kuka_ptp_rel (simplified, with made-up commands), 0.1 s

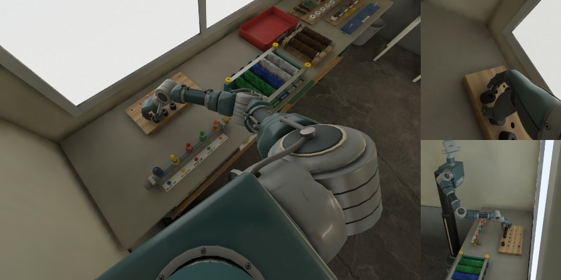R joints 41 26 -58 68 59 -43 -20, 607 -58 54, 1 0 -100, 69 73 0, 45, tips 15 17 124, 24 77 125, 6 77 125, -10 40 66, -21 39 60. Torso joints 905. Base. Head -34 66. Camera 104 -37 753, 33 -23 -91, -57 -82 0

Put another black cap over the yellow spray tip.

GRIP(39.2)
SET_thumb({thumb_x 0.7, thumb_y 5.0, thumb_z -0.1})
SET_index({index_x 0.2, index_y -4.5, index_z -0.1})
SET_middle({middle_x 0.0, middle_y -5.4, middle_z -0.2})
